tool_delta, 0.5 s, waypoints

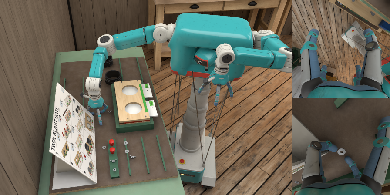R -251 1118 1110, 0 100 0, 94 0 34, 29, tips 0 -21 111, 96 0 108, 0 21 111, -92 0 112. L 341 841 983, 0 100 0, -99 0 16, 126, tips 0 73 123, 73 0 123, 0 -73 123, -73 0 123. Base. Camera 1135, 1 67 75, 100 -2 0

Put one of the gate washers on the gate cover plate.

R500500504500500500499t500500500i500500500m500500500r496500496 L500500500 B500500500
